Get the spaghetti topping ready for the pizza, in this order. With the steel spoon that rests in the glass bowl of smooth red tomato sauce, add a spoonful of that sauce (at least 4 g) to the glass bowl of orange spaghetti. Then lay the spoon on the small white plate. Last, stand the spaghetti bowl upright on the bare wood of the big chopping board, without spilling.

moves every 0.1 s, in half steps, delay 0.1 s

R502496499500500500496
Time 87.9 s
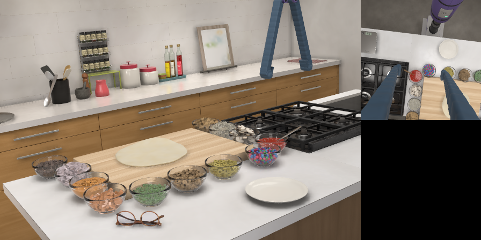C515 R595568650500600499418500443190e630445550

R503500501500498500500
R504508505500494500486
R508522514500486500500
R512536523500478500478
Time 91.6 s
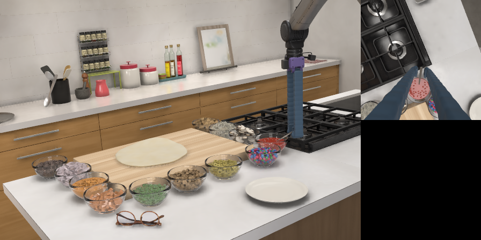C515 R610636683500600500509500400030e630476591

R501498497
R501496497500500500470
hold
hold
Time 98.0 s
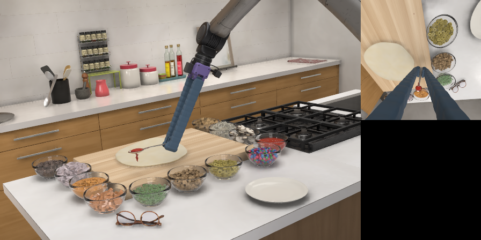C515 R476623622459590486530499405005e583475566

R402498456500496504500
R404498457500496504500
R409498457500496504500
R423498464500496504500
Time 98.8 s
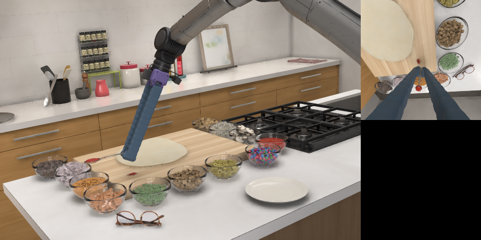C515 R445624609458590485534500406005e565486561

hold
hold
hold
hold
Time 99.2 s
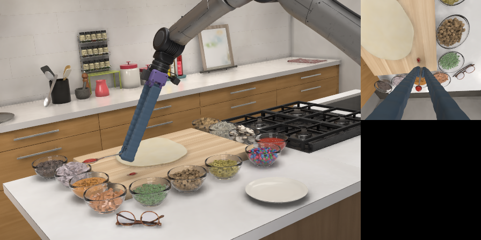C515 R445624608458590485535500406005e565486560

hold
hold
hold
hold
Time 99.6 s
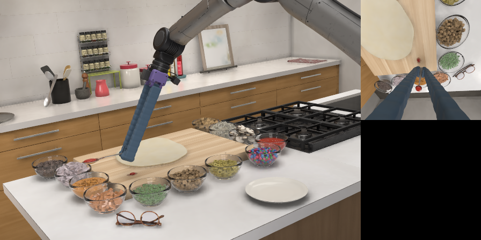C515 R445624608458590485535500406005e565486560

R500492500504500498500
R499488503510498493500
R499482503519494487500
R497478503523492483500
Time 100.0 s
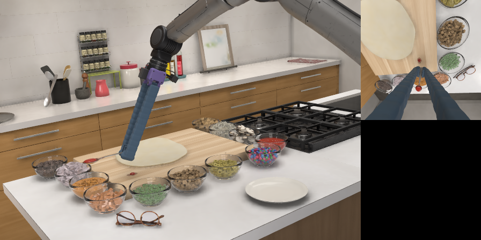C515 R444622609463592490537505407005e563485557

R495474502527492482500
R494474501529492481500
R492472501531492480500
R491474500531492480500
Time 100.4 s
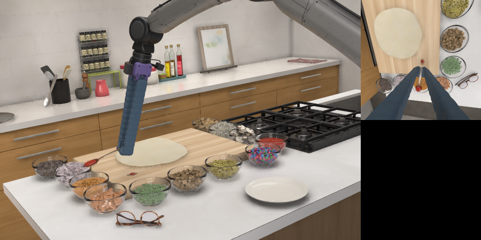C515 R443617610477597507545517412005e556485547

R490476498529490481500
R489476496529490481500
R490476493529492481500
R488478492531492480500
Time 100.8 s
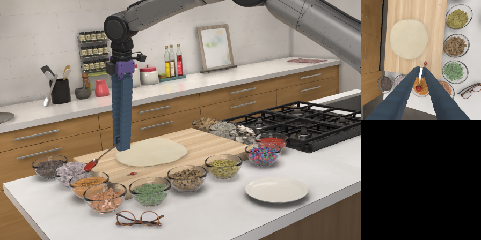C515 R440613610490596527554527420005e547489537

R487478490531490480500
R486482489529490481500
R485482487529492481500
R487482486527492482500
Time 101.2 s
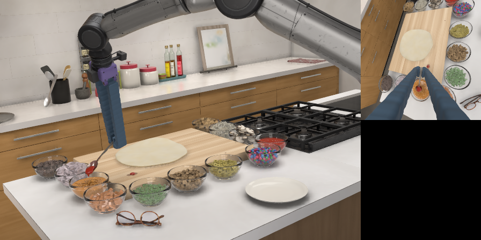C515 R437609608502589546564534431005e537497525

R488488488520494487500
R494492492514496492500
hold
R501494497502500499500
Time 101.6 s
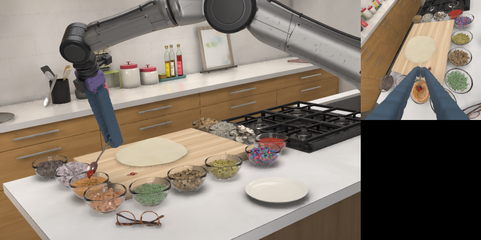C515 R435607607507583556569537438005e532502519

hold
hold
hold
hold
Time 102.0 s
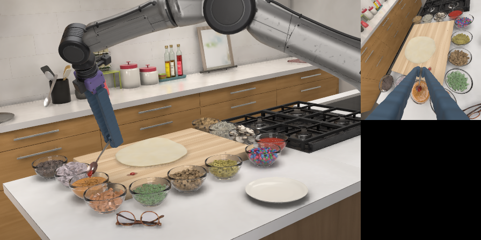C515 R435607607507583556569537437005e532503519

hold
hold
hold
hold
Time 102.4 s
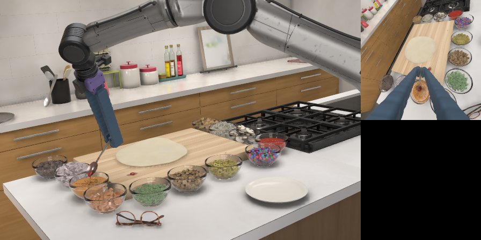C515 R435607607507583556569537437005e532503519

hold
hold
hold
hold
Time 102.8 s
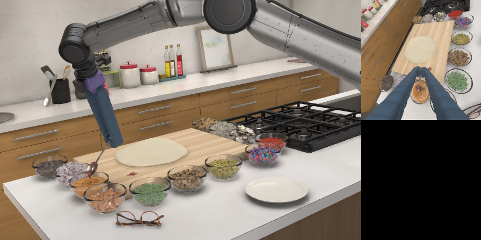C515 R435607607507583556569537437005e532503519

hold
hold
hold
hold
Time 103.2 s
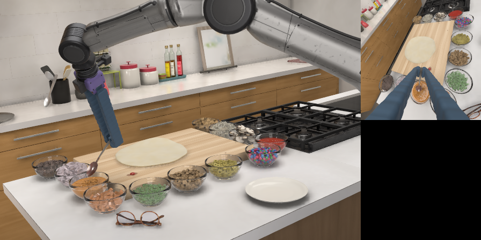C515 R435607607507583556569537437005e532503519

hold
hold
hold
hold
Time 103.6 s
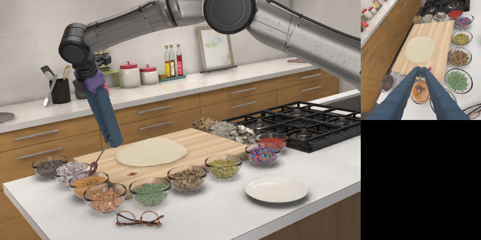C515 R435607607507583556569537437005e532503519

hold
hold
hold
hold
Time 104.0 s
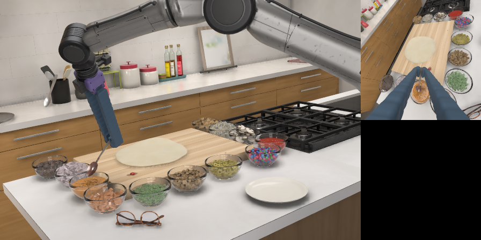C515 R435607607507583556569537437005e532503519

hold
hold
hold
hold
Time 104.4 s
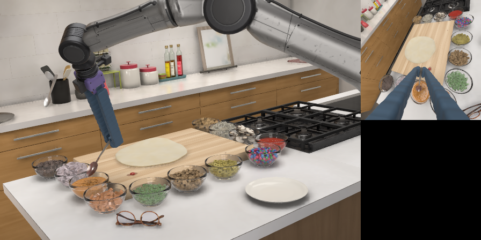C515 R435607607507583556569537437005e532503519

hold
hold
hold
hold
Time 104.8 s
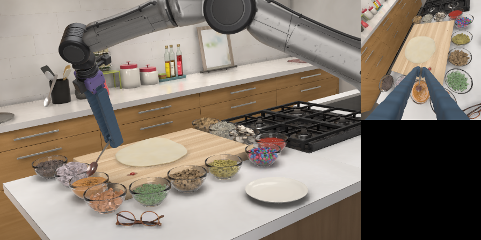C515 R435607607507583556569537437005e532503519

hold
hold
hold
hold
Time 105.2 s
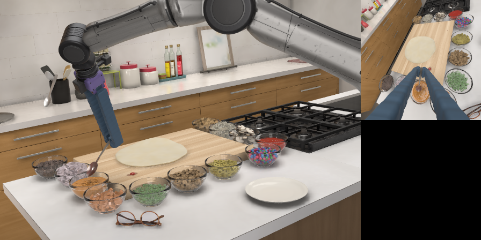C515 R435607607507583556569537437005e532503519

hold
hold
hold
hold
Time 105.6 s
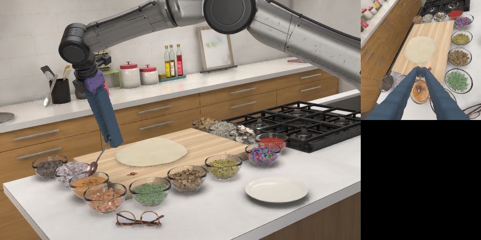C515 R435607607507583556569537437005e532503519

hold
hold
hold
hold
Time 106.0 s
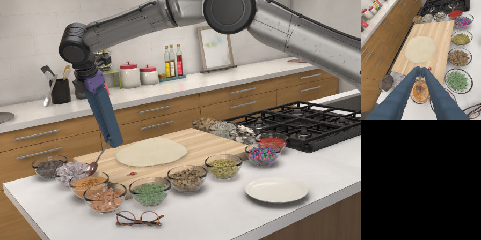C515 R435607607507583556569537437005e532503519

hold
hold
hold
hold
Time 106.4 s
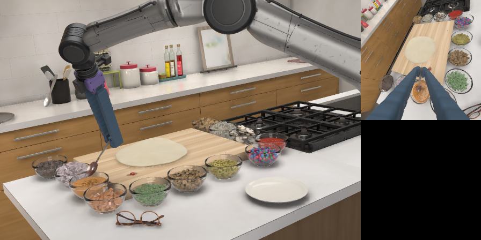C515 R435607607507583556569537437005e532503519

hold
hold
R504498500496502502500
R507500501491504504500
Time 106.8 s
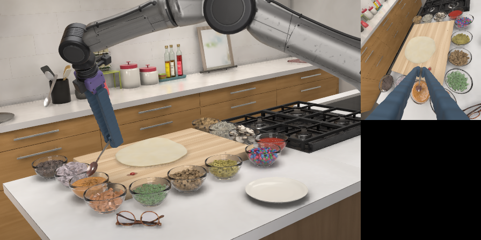C515 R436608607507583555568536437005e532503520

R511502506482508508500
R517504508475512513500
R521508508470514516500
R522508506467516515500
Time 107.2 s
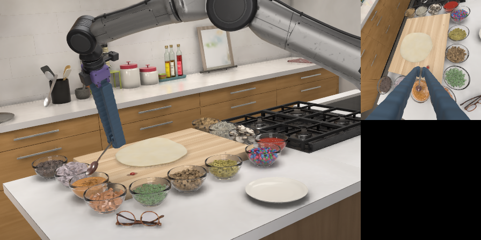C515 R439610608504591540560530426005e536500529

R519508505467516515500
R519512503467516515500
R520510500470516516500
R519508498470516516500
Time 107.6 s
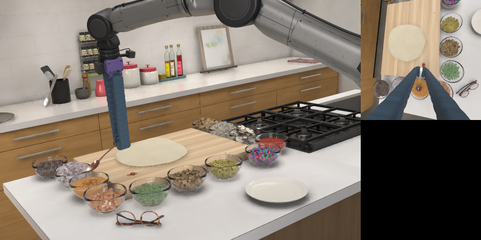C515 R443613609497598517547517413005e543499542

R524510496468516516500
R533512496468512516500
R550504495473504518500
R565498493482498519500
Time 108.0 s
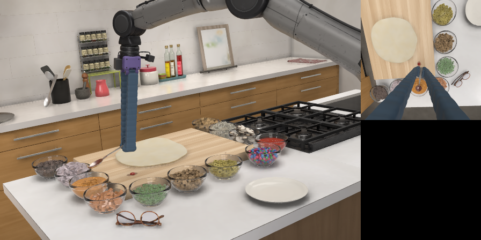C515 R449616609485599496538502408005e554492553

R577494492486494517500
R588494492489488516500
R597498492490484513500
R601496490494484507500
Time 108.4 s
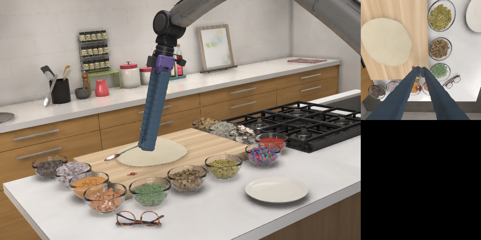C515 R468616607472595486545501411005e574474555

R600498489497484503500
R599502487501484497500
R600502489501484493500
R600500489503482492500
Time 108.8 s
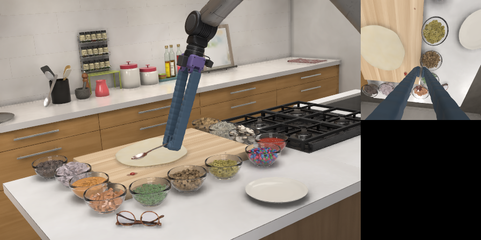C515 R490616605471594483555502416005e587464555

R596502490503482492500
R597502488501484493500
R597502488501484493500
R595500488502484495500
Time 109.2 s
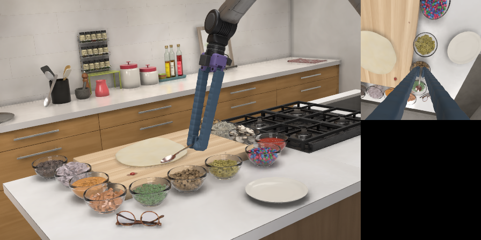C515 R512617603476595482565502424005e597458552

R595500487502484495500
R595500487503484492500
R596502486503484492500
R595502487501484493500
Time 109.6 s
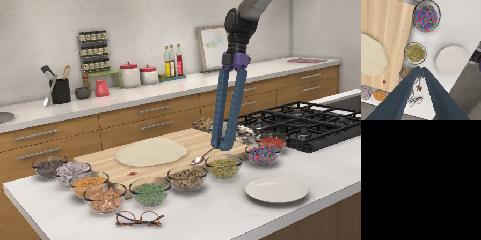C515 R532618600480596482573502432005e606452549

R595502487502484495500
R595502487502484495500
R594502485503484492500
R594502485503484492500
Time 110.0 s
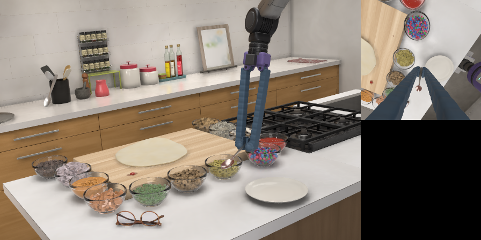C515 R553619598484597482581502441005e615447546

R589506485502486495500
R583520485502488495500
R571540488502490495500
R552562490500494496500
